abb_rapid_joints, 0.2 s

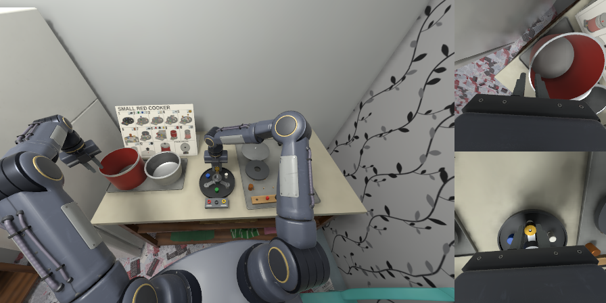R joints 3 54 28 85 -49 62 60, 526 -86 852, -1 0 -100, -24 -97 0, 24. L joints 10 45 -19 51 -6 78 12, 578 438 965, -1 0 -100, 55 -83 0, 18. Torso joints 491. Base. Head -14 47. Camera 51 -19 1504, 66 -17 -74, -25 -97 0
T_ROB_R: MoveAbsJ [3.4,54.2,28.3,84.8,-48.9,62.3,59.7], vmax, fine, tool0;
T_ROB_R: g_MoveTo 23.7;
T_ROB_L: MoveAbsJ [10.2,44.6,-18.5,50.8,-5.7,78.5,11.7], vmax, fine, tool0;
T_ROB_L: g_MoveTo 18.4;
Set_torso [491.3];
Set_base [0.0,0.0,0.0];
Set_head [-14.4,47.3];

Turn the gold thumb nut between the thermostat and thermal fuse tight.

T_ROB_R: MoveAbsJ [2.8,53.9,27.2,84.9,-48.0,61.8,64.1], vmax, fine, tool0;
T_ROB_R: g_MoveTo 13.8;
Set_base [0.0,0.1,0.0];
